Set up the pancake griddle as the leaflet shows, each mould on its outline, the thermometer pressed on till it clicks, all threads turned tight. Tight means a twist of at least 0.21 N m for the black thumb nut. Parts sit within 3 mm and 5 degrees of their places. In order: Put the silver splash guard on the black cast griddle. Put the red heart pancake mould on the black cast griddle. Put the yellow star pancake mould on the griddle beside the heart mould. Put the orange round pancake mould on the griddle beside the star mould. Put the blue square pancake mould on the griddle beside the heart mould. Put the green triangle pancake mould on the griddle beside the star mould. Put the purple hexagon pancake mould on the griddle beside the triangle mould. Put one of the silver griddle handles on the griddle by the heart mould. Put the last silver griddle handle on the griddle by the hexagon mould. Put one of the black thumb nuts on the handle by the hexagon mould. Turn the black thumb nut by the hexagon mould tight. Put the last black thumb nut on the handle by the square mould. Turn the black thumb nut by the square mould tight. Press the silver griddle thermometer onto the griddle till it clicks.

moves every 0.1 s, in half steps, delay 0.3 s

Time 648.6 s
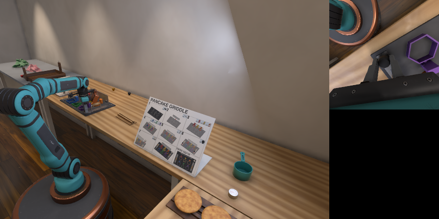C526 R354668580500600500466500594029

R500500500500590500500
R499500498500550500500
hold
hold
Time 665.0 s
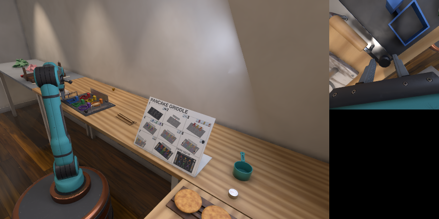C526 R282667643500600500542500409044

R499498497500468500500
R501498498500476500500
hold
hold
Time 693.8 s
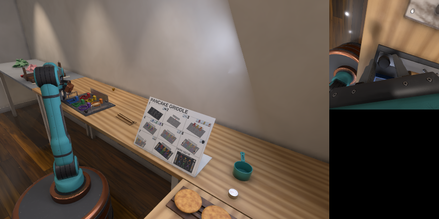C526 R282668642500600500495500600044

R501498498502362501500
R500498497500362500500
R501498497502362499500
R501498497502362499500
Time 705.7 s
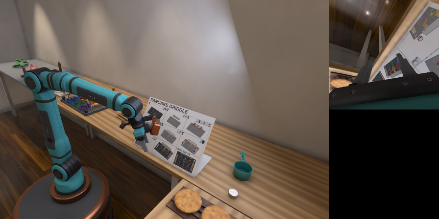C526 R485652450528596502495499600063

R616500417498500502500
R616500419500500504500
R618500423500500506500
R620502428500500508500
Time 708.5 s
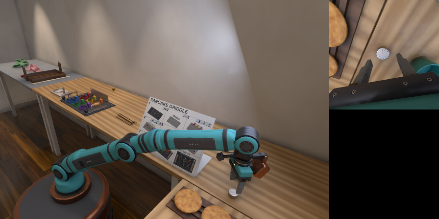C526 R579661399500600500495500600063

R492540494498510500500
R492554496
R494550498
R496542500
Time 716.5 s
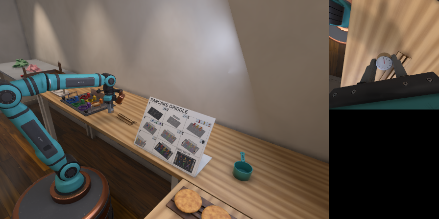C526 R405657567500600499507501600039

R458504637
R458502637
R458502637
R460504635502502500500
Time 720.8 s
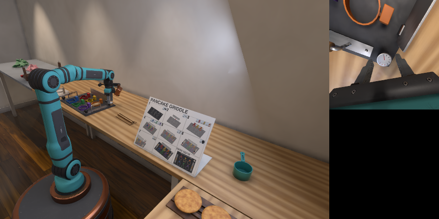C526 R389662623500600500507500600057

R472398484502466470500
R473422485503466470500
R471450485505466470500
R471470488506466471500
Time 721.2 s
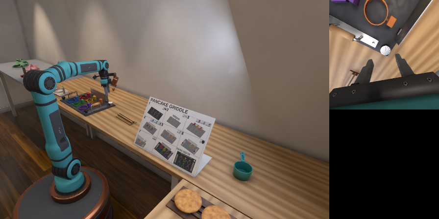C526 R385642621514599501491500600057

R470484488508464469500
R468488488512464470500
R468486488513464471500
R468482488514466473500
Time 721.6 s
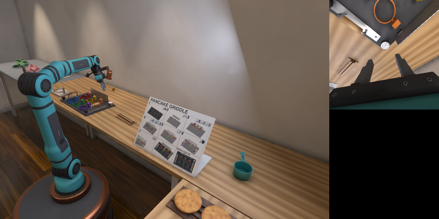C526 R381636619530595509471500596057

R469478491513468475500
R472476493512470479500
R479480493511476483500
R484484495509484489500
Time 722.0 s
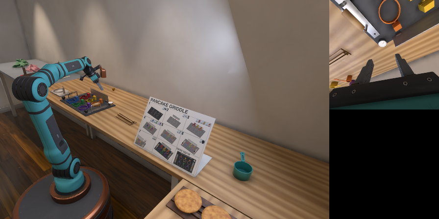C526 R375633617542588523452500588057

R491490496504490493500
R494494498502496497500
hold
R500498497
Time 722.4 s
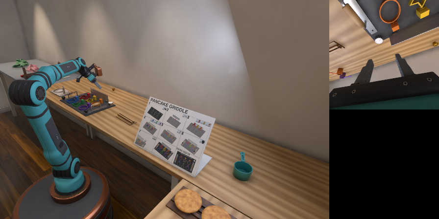C526 R372630617546583532442500582057

hold
hold
hold
hold
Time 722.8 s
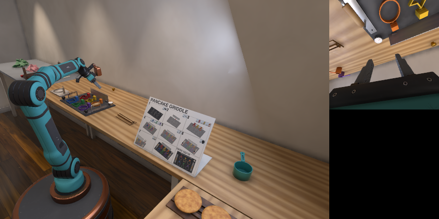C526 R372630617546582533442500581057

R500498497
hold
hold
hold
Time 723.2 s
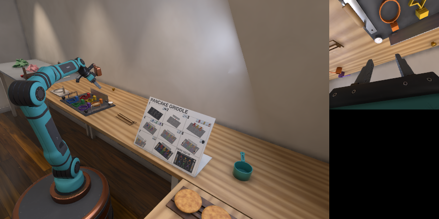C526 R372630617546582533442500581057

hold
hold
hold
hold
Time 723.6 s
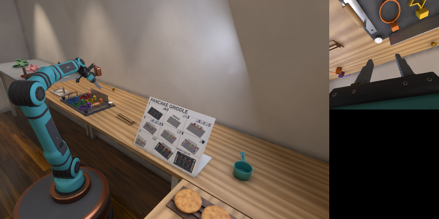C526 R372630617546582533442500581057

done
